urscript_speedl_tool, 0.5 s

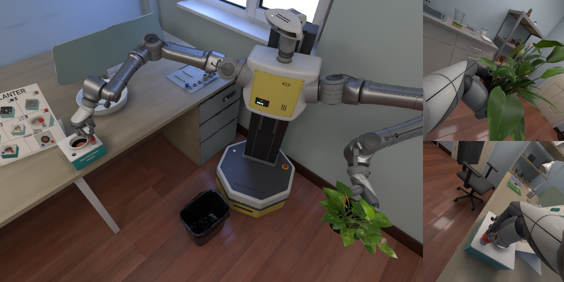R -543 802 731, -1 100 -2, -70 -2 -71, 0, tips 18 46 134, 26 54 136, 6 51 134, -11 46 62. L 419 700 305, -71 43 -56, -62 0 79, 71, tips 12 -8 134, 25 -100 137, 8 -92 135, -11 -47 60. Base. Camera 1681, 1 75 66, 100 -1 0

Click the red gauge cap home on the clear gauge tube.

speedl(in_tool([-0.002, 0.002, -0.042, 0.00, 0.00, 0.00]), a=5) # right
rq_move(255) # right
set_thumb([0.000, 0.000, 0.000]) # right
set_index([0.000, 0.000, 0.000]) # right
set_middle([0.000, 0.000, 0.000]) # right
set_ring([0.000, 0.001, -0.003]) # right
speedl(in_tool([0.001, 0.001, 0.003, 0.00, 0.00, 0.00]), a=5) # left
rq_move(117) # left
set_thumb([0.000, 0.000, -0.002]) # left
set_index([0.000, 0.000, 0.000]) # left
set_middle([0.000, 0.000, 0.000]) # left
set_ring([0.000, 0.000, 0.000]) # left
set_base([0.000, 0.000, 0.000])
